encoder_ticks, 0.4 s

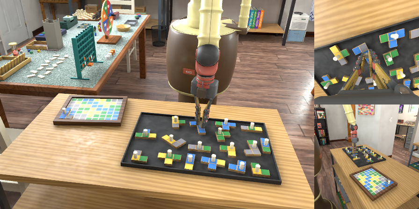R joints -19 33 36 93 1 18 16, 521 172 45, 0 0 -100, -4 100 0, 11. Torso joints 383. Camera 1436 409 668, -78 -37 -51, -43 90 0
1831,2423,2453,3107,2054,2254,2233,11,383

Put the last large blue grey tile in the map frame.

1832,2381,2443,3132,2054,2281,2233,0,383
